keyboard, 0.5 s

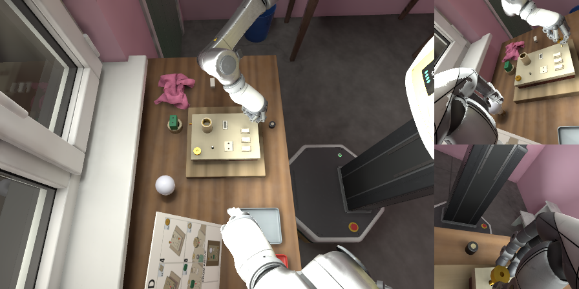R 95 767 416, 0 100 0, 84 0 -55, 16, tips 16 34 133, 26 67 135, 6 65 135, -12 46 60. L 45 583 21, 0 100 0, 51 0 -86, 74, tips 9 10 133, 16 -112 134, 6 -47 80, -11 -43 71. Base. Camera 871, -3 93 37, 100 3 0

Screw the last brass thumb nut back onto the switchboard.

R> x15 thumb -1 0 0
